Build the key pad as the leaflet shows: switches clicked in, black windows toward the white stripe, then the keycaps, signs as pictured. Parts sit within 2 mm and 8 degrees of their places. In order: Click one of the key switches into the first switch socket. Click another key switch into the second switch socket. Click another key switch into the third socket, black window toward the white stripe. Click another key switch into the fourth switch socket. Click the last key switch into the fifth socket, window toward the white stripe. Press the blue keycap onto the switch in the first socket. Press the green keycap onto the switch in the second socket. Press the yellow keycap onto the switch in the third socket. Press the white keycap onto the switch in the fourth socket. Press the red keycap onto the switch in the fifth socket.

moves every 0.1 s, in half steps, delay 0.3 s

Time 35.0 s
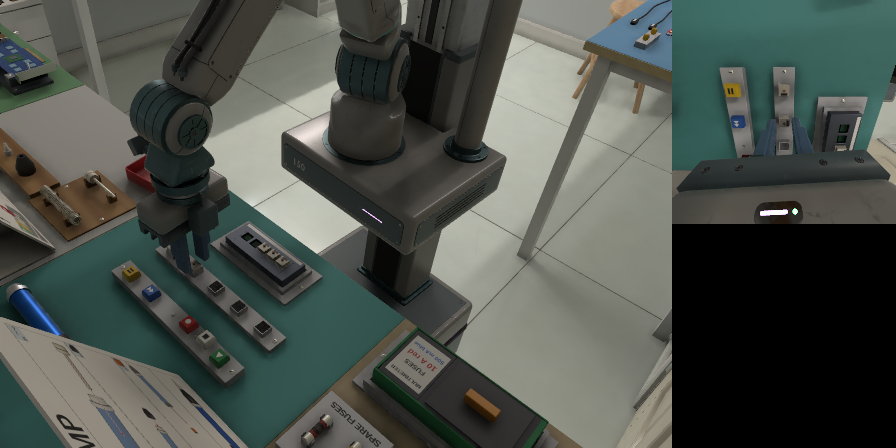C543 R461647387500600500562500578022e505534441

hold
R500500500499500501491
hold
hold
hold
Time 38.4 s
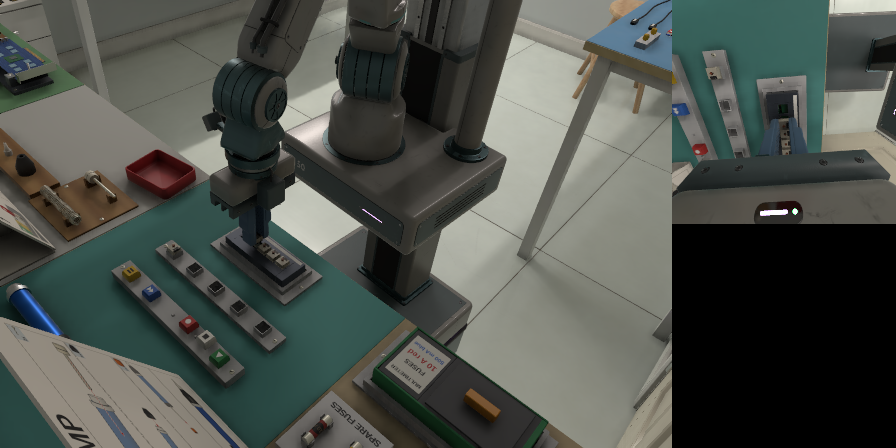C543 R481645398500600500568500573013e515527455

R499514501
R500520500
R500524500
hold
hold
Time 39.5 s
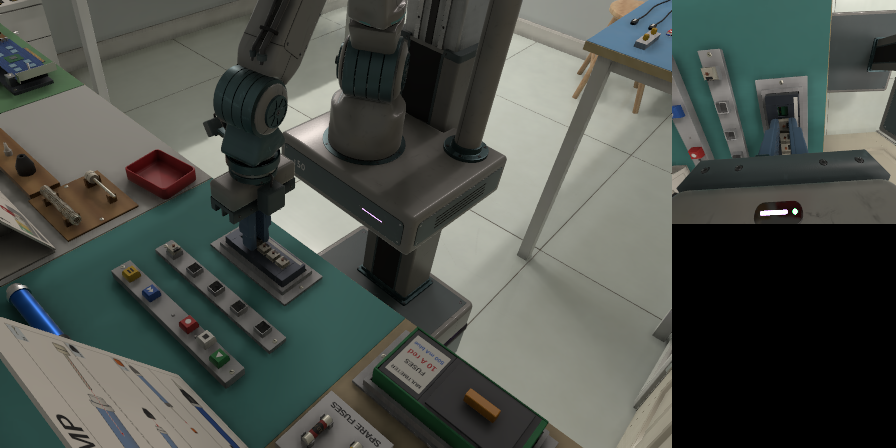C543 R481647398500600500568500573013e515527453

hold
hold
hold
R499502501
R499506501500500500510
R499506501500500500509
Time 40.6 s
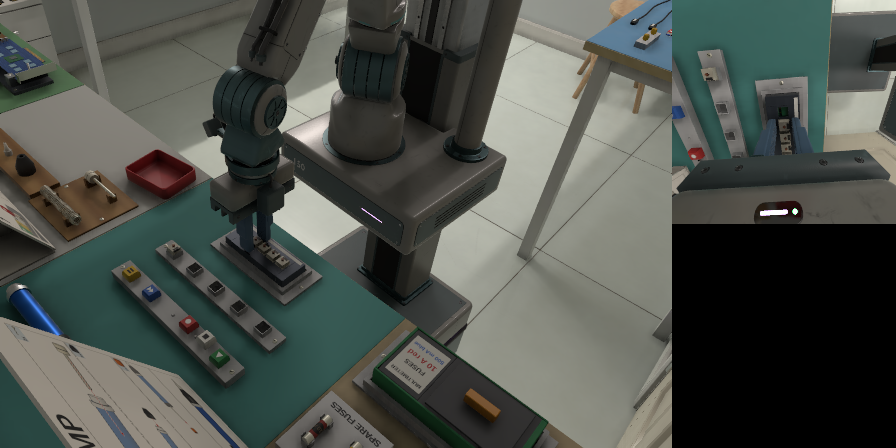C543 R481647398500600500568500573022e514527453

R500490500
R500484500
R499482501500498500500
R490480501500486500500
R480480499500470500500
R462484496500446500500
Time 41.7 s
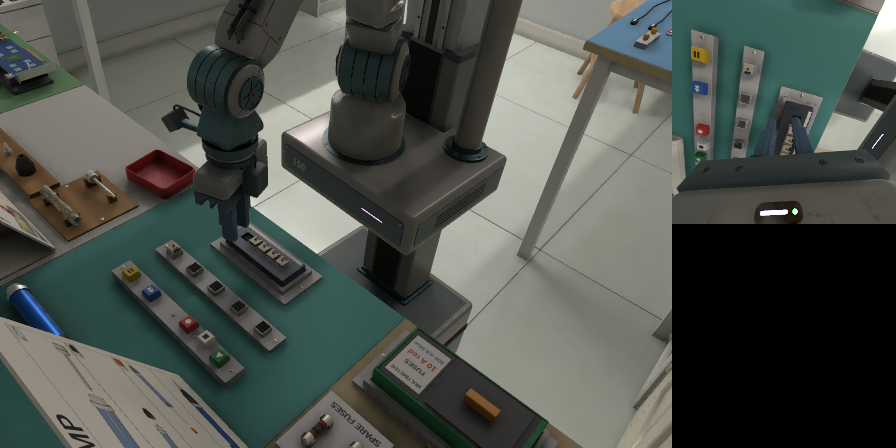C543 R473641397500600500532500595022e512527455

R438506493501410501500
R442510495500414500500
R453514496500432500500
R468516497500454500500
R486516496500476500500
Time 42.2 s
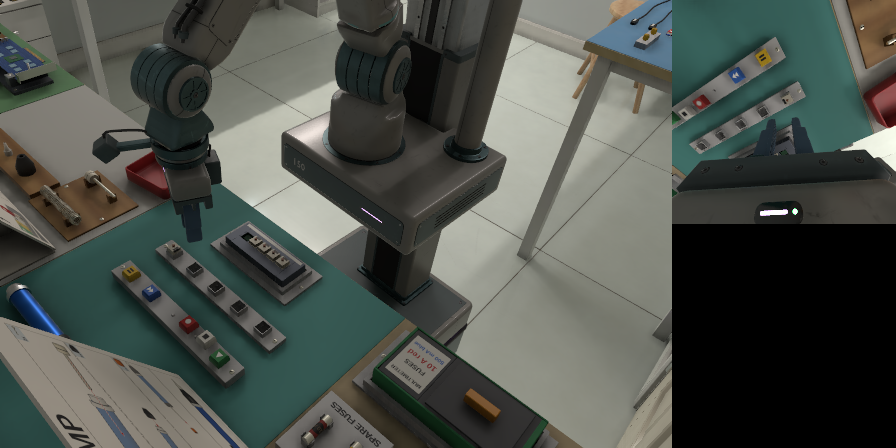C543 R458641396500600500456500590022e504530452

R494514500
R500510500
R500506500
hold
hold
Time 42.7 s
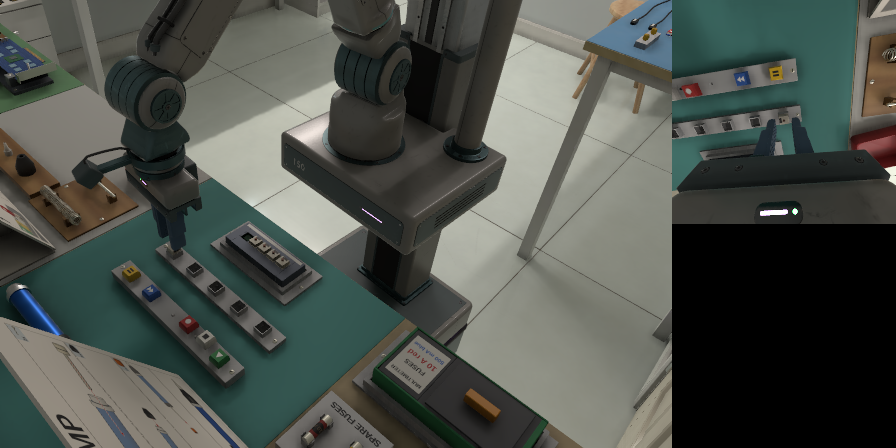C543 R452645395500600500432500573022e497533449

R501500501
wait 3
R500506500
R500512500
R500516500
R500514500
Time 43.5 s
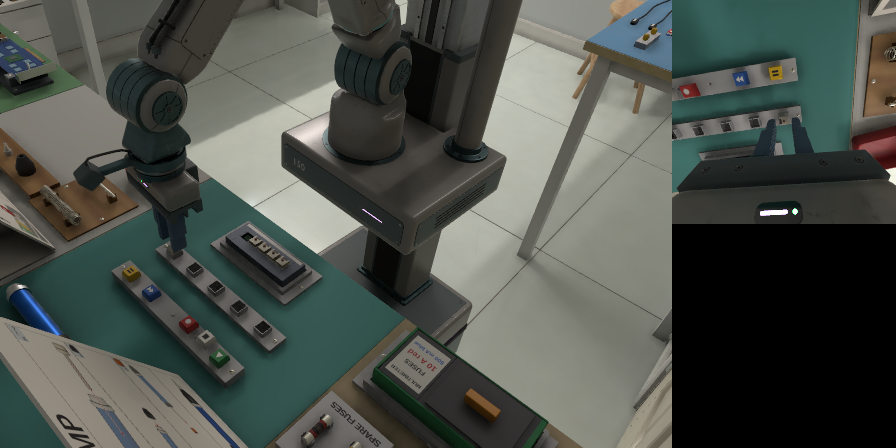C543 R452645395500600500432500573022e497533449

R500510500
R500506500
hold
hold
R500500500500500500491
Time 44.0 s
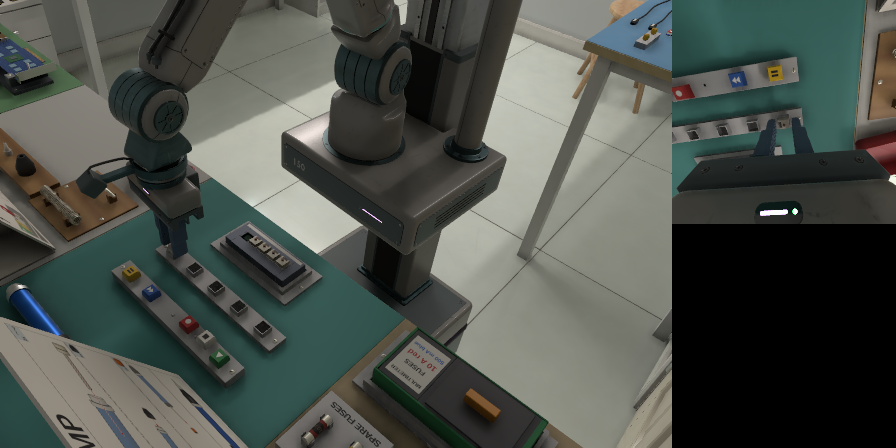C543 R452648395500600500432500573022e496534448

hold
hold
hold
hold
hold
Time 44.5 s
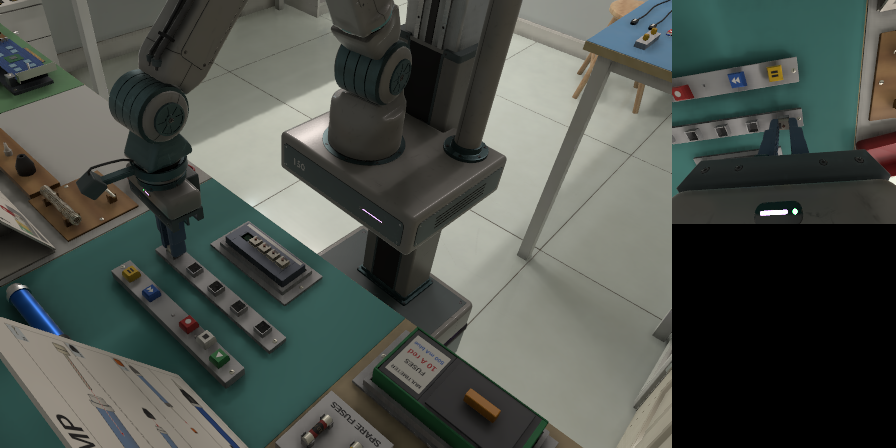C543 R452649395500600500432500573014e496534448

R500500500500494500493
R500500500500490500493
R500498500500492500493
R500494500
R500492500
R500490500
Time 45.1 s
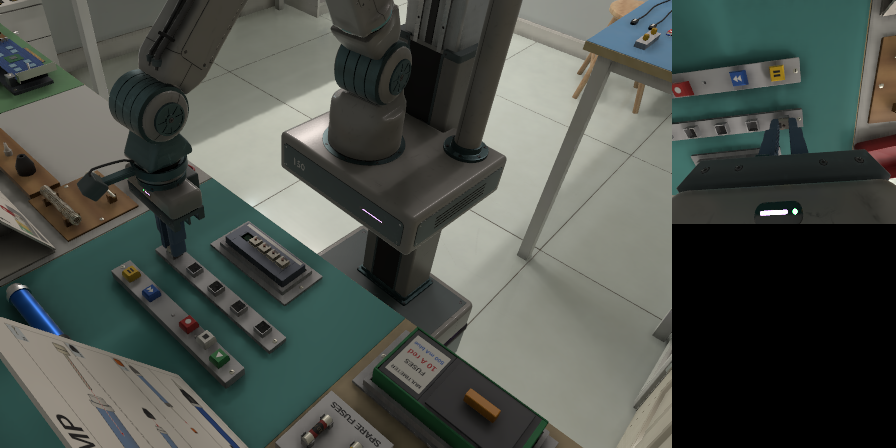C543 R452649395500600500429500570013e496534448

R500486500
R501482501500496500500
R508480503500484500500
R518480505500468500500
R532480509500444500500
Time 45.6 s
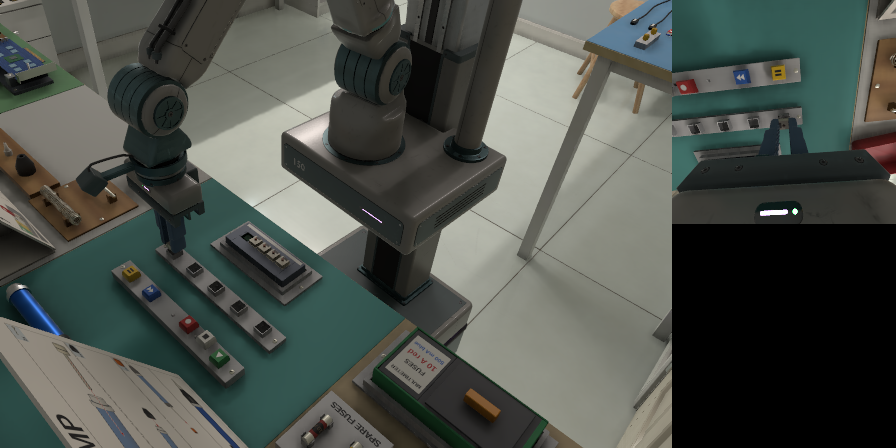C543 R452646395500600500429500570013e496533449

R545482511500420500500
R553488514501408501500
R554492513501404501500
R554496513501404499500
R553498514501404499500
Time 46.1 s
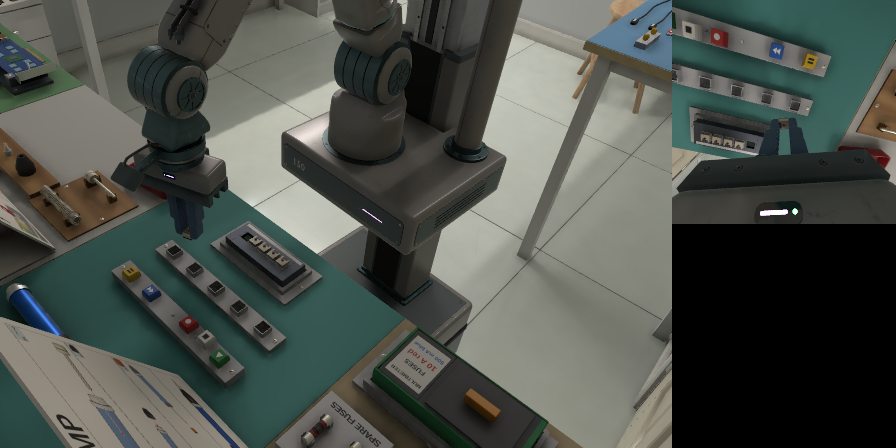C543 R459641397500600500405500531013e500530454

R553500514501406499500
R552504513500410500500
R541508510500428500500
R526512509500450500500
R512512505500474500500
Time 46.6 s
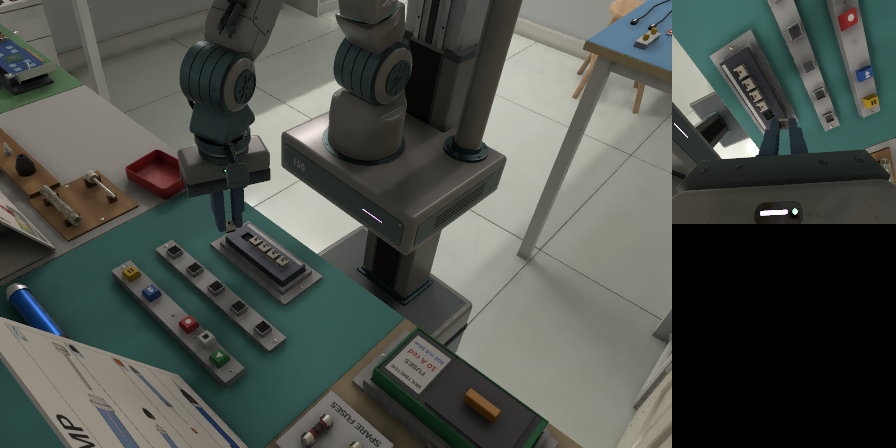C543 R473641400500600500413500451013e505527461

R504512502
R500508500
hold
R500502500
hold
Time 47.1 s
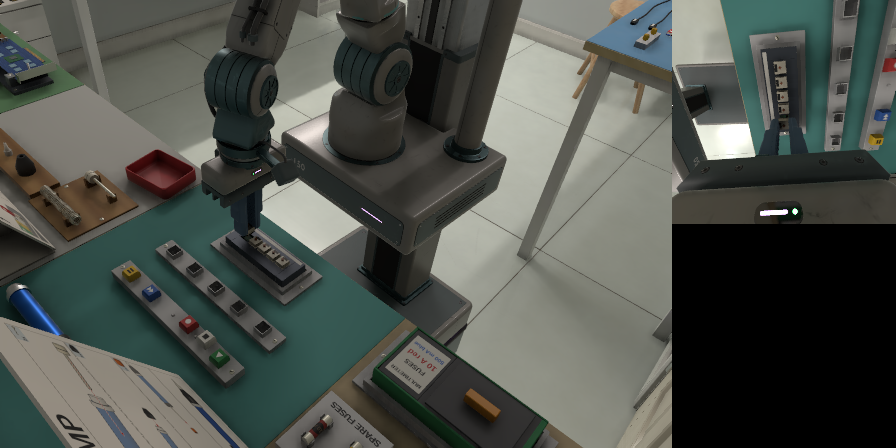C543 R478643402500600500432500427013e506526462

hold
hold
R500502500
R499504499
R499506499
R500508500
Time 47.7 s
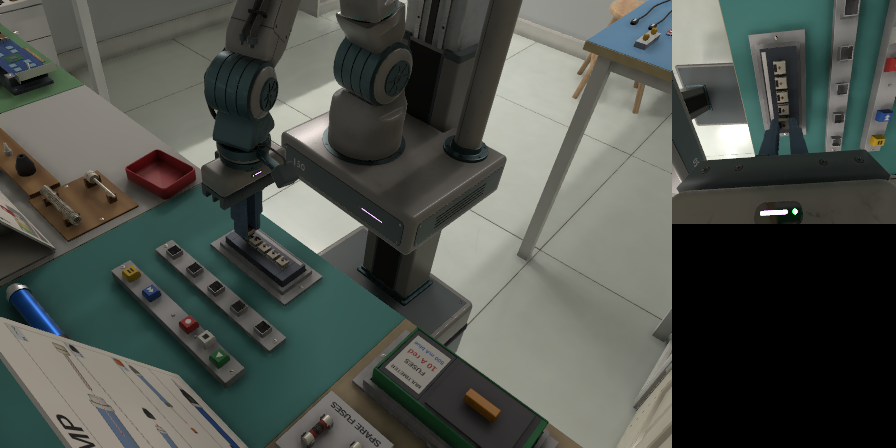C543 R478644402500600500432500427013e505526462

R499510501
R499510501
R500512500
R500516500
R500520500
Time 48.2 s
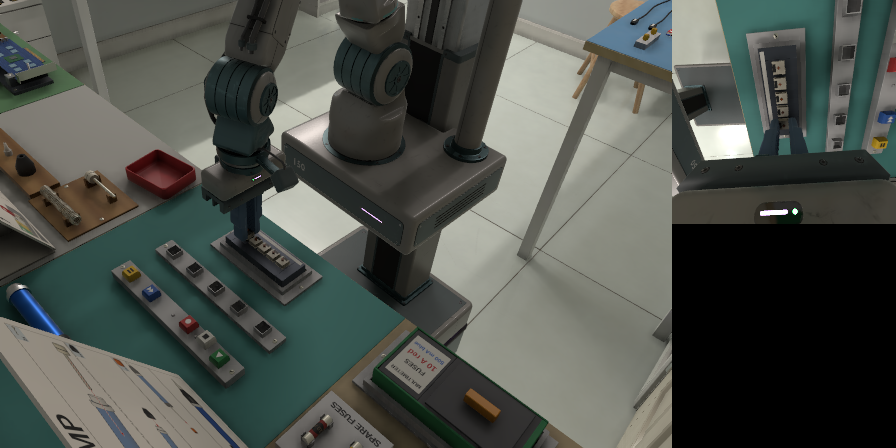C543 R478646402500600500432500427013e505527461

R500522500
R500522500
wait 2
R500512500
R500504500
R500498500
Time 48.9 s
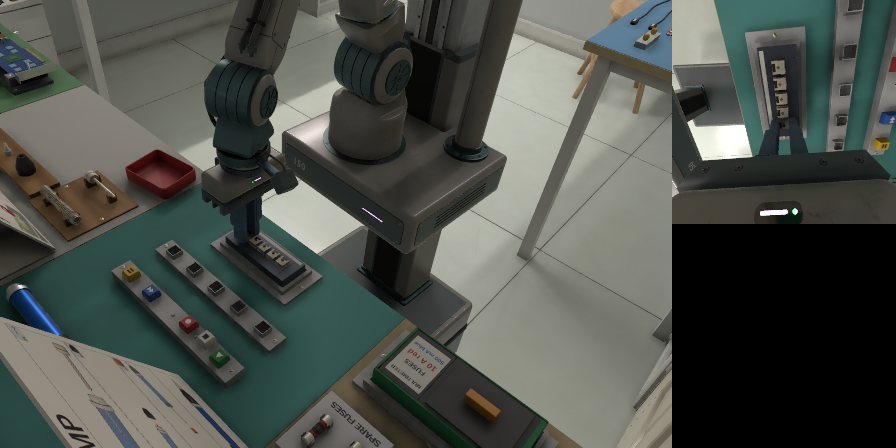C543 R478646402500600499432499427013e504527460

R500494500
hold
hold
R500496500
hold
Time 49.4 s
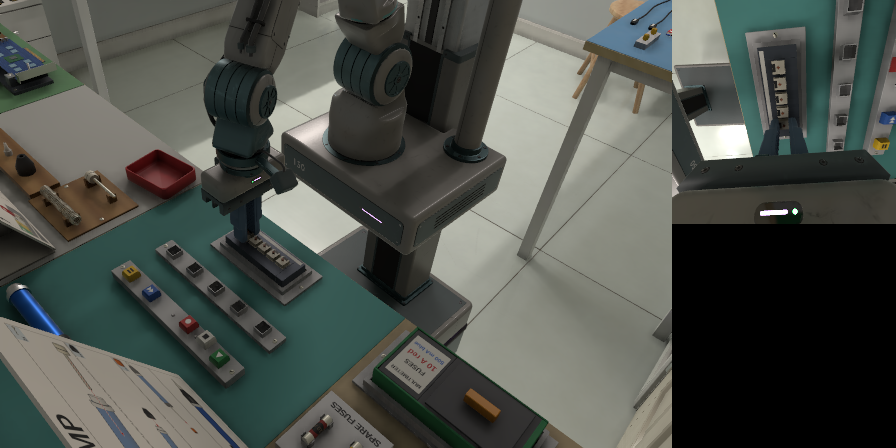C543 R478646402500600500432500427013e504527461

hold
hold
R500502500
R500506500500500500510
R500506500500500500509
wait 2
